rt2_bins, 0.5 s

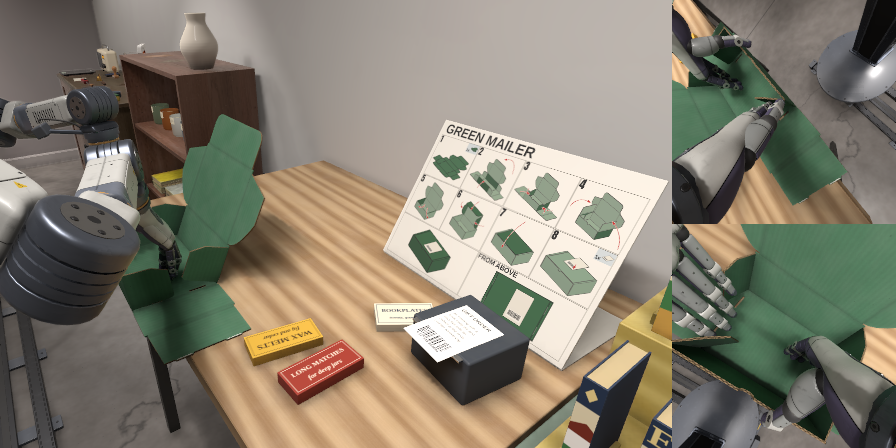R 383 -89 845, -44 21 -87, 90 2 -45, 96, tips 15 -8 123, 21 104 125, 4 103 126, -12 105 121, -28 102 104. L 418 133 878, 13 46 -88, 11 87 48, 30, tips 55 -104 74, 27 -145 96, 4 -153 101, -17 -145 97, -40 -123 85. Base. Camera 209 -900 1293, 56 70 -44, 78 -63 0

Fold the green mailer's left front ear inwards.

0 128 128 128 128 128 128 2 128 128 128 128 128 128 128 129 128 128 128 128 128 128 128 110 156 119 100 125 156 171 128 128 128 128 128 129 128 128 128 128 128 128 128 128 128 128 128 128
